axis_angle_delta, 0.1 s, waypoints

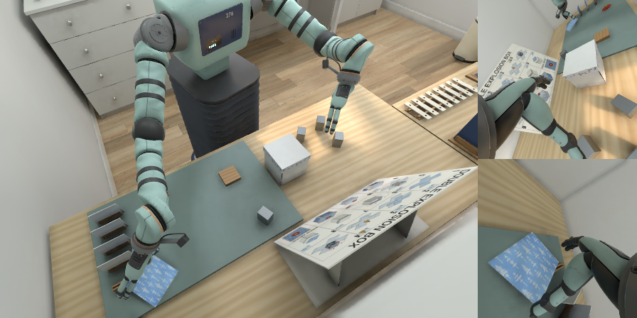R 546 -635 57, -22 -15 -96, 40 -91 5, 81, tips 12 -23 96, 18 102 96, 4 102 97. L 564 78 159, -1 0 -100, -49 87 1, 81, tips 13 31 89, 18 -110 89, 3 -111 91. Base. Camera 850 -494 740, -49 34 -80, 63 77 -7

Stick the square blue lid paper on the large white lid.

right position: -0.5 -0.4 -1.7; rotation: 0.49 0.87 0.01 0.2; thumb: 0.1 0.0 0.0; index: 0.0 0.0 0.0; middle: 0.0 0.0 0.0
left position: 0.0 0.1 0.0; gripper: 8.1; thumb: 0.0 0.0 0.0; index: 0.0 0.0 0.0; middle: 0.0 0.0 0.0
base: 0.0 -0.1 0.0
